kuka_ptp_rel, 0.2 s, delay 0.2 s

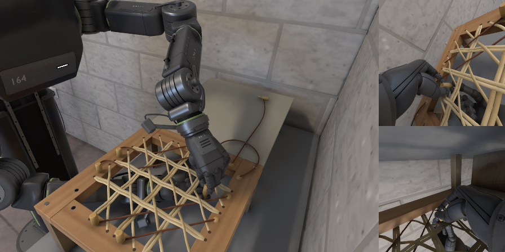R joints 23 5 -49 69 -115 -41 4, 613 -21 868, 71 -33 63, 58 78 -25, 0, tips 13 32 105, 14 48 106, 6 38 53, -9 36 47, -18 35 43. L joints 93 17 -106 83 58 -49 49, 618 -17 899, 12 9 -99, -85 52 -5, 2, tips 13 -29 104, 13 -50 105, 6 -37 54, -8 -34 49, -18 -33 44. Torso joints 677. Base. Camera 731 -315 1261, -39 73 -56, 87 49 3

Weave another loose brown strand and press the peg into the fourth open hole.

R: GRIP(2.2)
R: SET_thumb({thumb_x 0.0, thumb_y -1.8, thumb_z 0.1})
R: SET_index({index_x 0.2, index_y 2.3, index_z 0.1})
L: GRIP(0.0)
